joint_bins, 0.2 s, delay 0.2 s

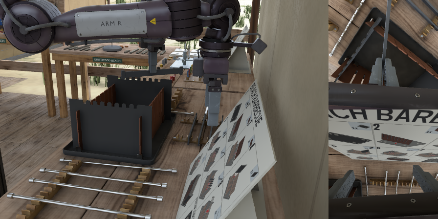R joints 31 -5 -3 68 -18 -99 23, 596 -143 219, 0 0 -100, 0 -100 0, 110. L joints 91 54 -120 106 -62 -8 -15, 420 269 212, 0 2 -100, 42 -91 -2, 5. Torso joints 943. Base. Camera 540 -804 457, -7 94 -34, 100 8 2

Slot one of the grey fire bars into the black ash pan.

128 128 128 127 128 128 128 255 127 139 120 141 133 115 86 0 128 128 128 128
